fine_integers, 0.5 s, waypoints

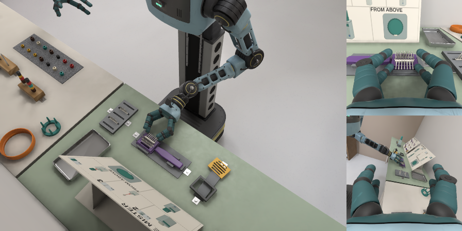R 340 -313 1146, 21 97 -15, 89 -12 43, 112, tips 19 -66 131, 19 66 131, -19 66 131, -19 -66 131. L 482 206 907, 98 -1 -21, -1 -100 1, 47, tips 19 32 131, 19 -31 131, -19 -31 131, -19 32 131. Base. Camera 891 668 1920, -42 -37 -83, -63 78 -3
33984,-31347,114556,-12508,-15973,-15652,11170,1857,-6585,13116,1857,6570,13121,-1857,6570,13121,-1857,-6569,13122,48200,20641,90672,24326,27,19680,4724,1857,3195,13116,1857,-3149,13119,-1857,-3149,13110,-1857,3160,13105,0,0,0

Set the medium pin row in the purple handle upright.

34035,-31371,114549,-12509,-15980,-15653,11170,1857,-6583,13116,1857,6567,13122,-1857,6567,13123,-1857,-6567,13122,47922,20642,90384,24089,21,20069,4749,1857,3215,13118,1857,-3182,13123,-1857,-3144,13117,-1857,3195,13109,31,-80,-7
